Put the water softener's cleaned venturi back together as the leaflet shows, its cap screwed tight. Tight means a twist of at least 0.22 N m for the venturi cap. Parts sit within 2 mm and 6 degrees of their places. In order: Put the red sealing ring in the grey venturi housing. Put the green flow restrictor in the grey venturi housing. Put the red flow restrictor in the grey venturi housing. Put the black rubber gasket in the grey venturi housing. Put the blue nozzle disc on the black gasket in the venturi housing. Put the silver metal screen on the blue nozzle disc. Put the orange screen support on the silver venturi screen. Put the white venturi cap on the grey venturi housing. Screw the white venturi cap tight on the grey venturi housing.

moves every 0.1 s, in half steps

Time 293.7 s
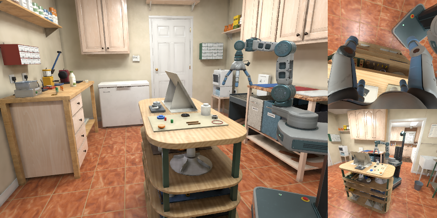C514 R632545606500600500464500407161t500407658i593500658m500593658r407500658e684489558

hold
R500496500
R500484500e500484500
R500468500e500466500
R500452500e500456500
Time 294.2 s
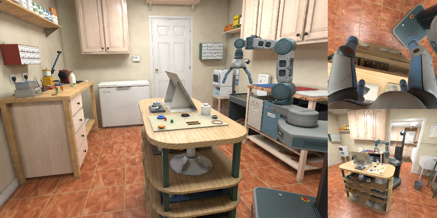C514 R632541606500600500464500407161t500407658i593500658m500593658r407500658e684486558

R500442500e499454496
R500442500e499454496
R500450500e500456497
R500456497e499458499
R499456499e497458500
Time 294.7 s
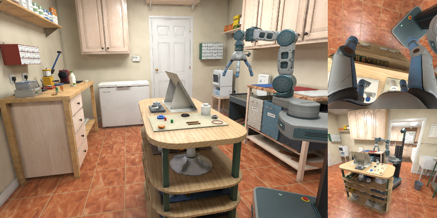C514 R632528606500600500464500407161t500407658i593500658m500593658r407500658e684474557

R500456500e499458501
R501458501e499458501
R500462500e499458501
R499474499e500460503
R500488500e499478511
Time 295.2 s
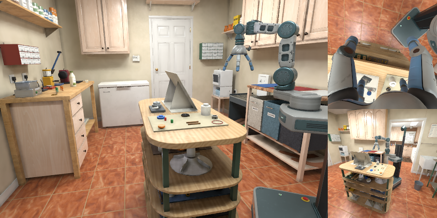C514 R632519606500600500464500407161t500407658i593500658m500593658r407500658e684463557

Re497494511
hold
hold
hold
hold
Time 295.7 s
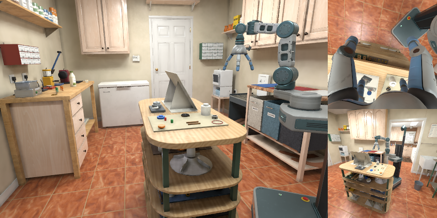C514 R632518606500600500464500407161t500407658i593500658m500593658r407500658e684462558

R500502500 B496500505
B486500517
B473499534
R504496496 B461498550
R502498496 B453497561
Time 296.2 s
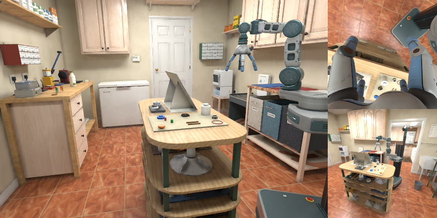C514 R634519592500600500475500403161t500407658i593500658m500593658r407500658e689462552

R500498497 B448497565
B447497566
B449497563
B455497556
B465498542
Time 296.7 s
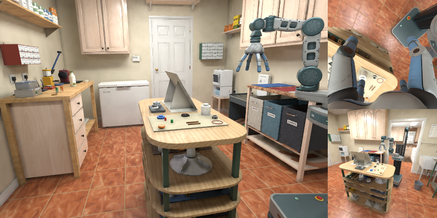C514 R642518565500600500498500400161t500407658i593500658m500593658r407500658e706462540

B477499526
R497502503
R498502504
R497504503
hold
